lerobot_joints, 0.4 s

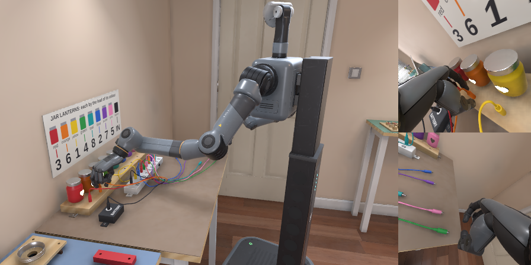R joints 0 43 -67 132 -21 -89 86, 340 -98 61, -1 0 -100, 97 -23 -1, 8, tips 17 29 108, 25 64 109, 6 44 75, -13 41 66. L joints 11 37 -6 74 -7 -74 82, 552 583 63, 5 13 -99, -27 -95 -14, 8, tips 24 -27 124, 25 -66 124, 6 -35 75, -12 -33 68. Torso joints 727. Base. Camera -282 1255 617, 48 -82 -31, -86 -50 1
{"right_j1.pos": 0.1, "right_j2.pos": 43.1, "right_j3.pos": -67.2, "right_j4.pos": 132.0, "right_j5.pos": -21.1, "right_j6.pos": -88.9, "right_j7.pos": 86.5, "right_grip.pos": 8, "right_thumb_x.pos": 17.1, "right_thumb_y.pos": 29.5, "right_thumb_z.pos": 107.6, "right_index_x.pos": 25.5, "right_index_y.pos": 63.7, "right_index_z.pos": 108.8, "right_middle_x.pos": 5.6, "right_middle_y.pos": 43.9, "right_middle_z.pos": 74.7, "right_ring_x.pos": -13.1, "right_ring_y.pos": 40.5, "right_ring_z.pos": 66.3, "left_j1.pos": 11.5, "left_j2.pos": 37.2, "left_j3.pos": -6.1, "left_j4.pos": 74.4, "left_j5.pos": -6.6, "left_j6.pos": -73.5, "left_j7.pos": 81.8, "left_grip.pos": 8, "left_thumb_x.pos": 24.3, "left_thumb_y.pos": -26.6, "left_thumb_z.pos": 123.9, "left_index_x.pos": 25.3, "left_index_y.pos": -65.9, "left_index_z.pos": 123.9, "left_middle_x.pos": 5.6, "left_middle_y.pos": -35.4, "left_middle_z.pos": 74.8, "left_ring_x.pos": -12.5, "left_ring_y.pos": -33.3, "left_ring_z.pos": 67.8, "t1.pos": 727.4, "forward.pos": 0.0, "left.pos": 0.0, "turn_left.pos": 0.0}

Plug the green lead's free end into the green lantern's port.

{"right_j1.pos": 0.4, "right_j2.pos": 40.1, "right_j3.pos": -68.7, "right_j4.pos": 127.6, "right_j5.pos": -22.7, "right_j6.pos": -88.0, "right_j7.pos": 87.9, "right_grip.pos": 8, "right_thumb_x.pos": 17.4, "right_thumb_y.pos": 29.0, "right_thumb_z.pos": 107.5, "right_index_x.pos": 25.9, "right_index_y.pos": 64.4, "right_index_z.pos": 108.1, "right_middle_x.pos": 5.6, "right_middle_y.pos": 43.9, "right_middle_z.pos": 74.0, "right_ring_x.pos": -13.3, "right_ring_y.pos": 40.3, "right_ring_z.pos": 65.7, "left_j1.pos": 11.4, "left_j2.pos": 37.9, "left_j3.pos": -4.9, "left_j4.pos": 77.0, "left_j5.pos": -5.8, "left_j6.pos": -75.8, "left_j7.pos": 80.3, "left_grip.pos": 9, "left_thumb_x.pos": 24.1, "left_thumb_y.pos": -25.5, "left_thumb_z.pos": 123.8, "left_index_x.pos": 25.4, "left_index_y.pos": -66.1, "left_index_z.pos": 124.8, "left_middle_x.pos": 5.6, "left_middle_y.pos": -35.5, "left_middle_z.pos": 74.8, "left_ring_x.pos": -12.8, "left_ring_y.pos": -33.3, "left_ring_z.pos": 67.9, "t1.pos": 727.4, "forward.pos": 0.1, "left.pos": 0.0, "turn_left.pos": 0.0}
